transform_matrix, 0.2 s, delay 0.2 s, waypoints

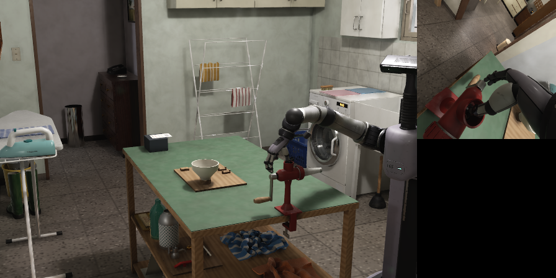R 659 -166 185, -15 5 -99, 95 -28 -16, 63, tips 13 3 105, 20 78 106, 5 79 105, -8 34 55. Base. Camera 1986 1110 784, -59 -77 -26, -79 61 -1
matrix: 0.280 0.947 -0.155 0.659 0.960 -0.276 0.051 -0.166 0.005 -0.163 -0.987 0.185; gripper: 0.063; thumb: 0.013 0.003 0.105; index: 0.020 0.078 0.106; middle: 0.005 0.079 0.105; ring: -0.008 0.034 0.055
base: 0.000 0.000 0.000

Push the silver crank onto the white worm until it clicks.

matrix: 0.280 0.946 -0.165 0.655 0.960 -0.275 0.052 -0.165 0.004 -0.173 -0.985 0.178; gripper: 0.059; thumb: 0.012 0.002 0.104; index: 0.020 0.077 0.105; middle: 0.005 0.077 0.105; ring: -0.008 0.034 0.056
